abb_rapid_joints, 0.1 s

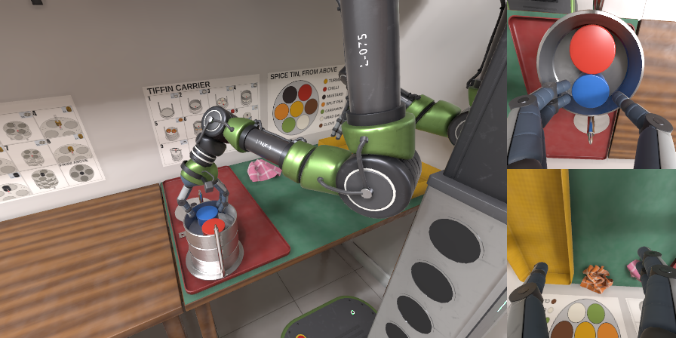R joints -17 -11 123 -44 -104 -94, 417 -202 234, 18 0 -98, -17 99 -3, 126, tips 0 -75 146, 12 74 147, -12 74 147. L joints 27 -23 121 -35 -79 -118, 291 398 159, 0 0 -100, 2 100 0, 60, tips 0 39 145, 12 -38 147, -12 -38 147. Torso joints 768. Base. Camera -228 466 570, 80 -33 -50, -40 -92 -4
T_ROB_R: MoveAbsJ [-17.3,-10.6,123.3,-44.4,-104.1,-93.5], vmax, fine, tool0;
T_ROB_R: g_MoveTo 126.1;
T_ROB_R: Set_thumb [0.0,-74.9,145.6];
T_ROB_R: Set_index [11.5,73.6,146.7];
T_ROB_R: Set_middle [-11.5,73.7,146.7];
T_ROB_L: MoveAbsJ [27.0,-22.7,121.3,-35.2,-79.4,-117.5], vmax, fine, tool0;
T_ROB_L: g_MoveTo 60.3;
T_ROB_L: Set_thumb [0.0,39.0,145.3];
T_ROB_L: Set_index [11.5,-38.4,146.8];
T_ROB_L: Set_middle [-11.5,-38.3,146.9];
Set_torso [767.8];
Set_base [0.0,0.0,0.0];

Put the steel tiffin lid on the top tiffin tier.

T_ROB_L: MoveAbsJ [25.6,-21.9,125.6,-36.4,-86.5,-116.4], vmax, fine, tool0;
T_ROB_L: g_MoveTo 60.6;
T_ROB_L: Set_thumb [0.0,39.3,145.3];
T_ROB_L: Set_index [11.5,-38.2,146.8];
T_ROB_L: Set_middle [-11.5,-38.0,146.9];
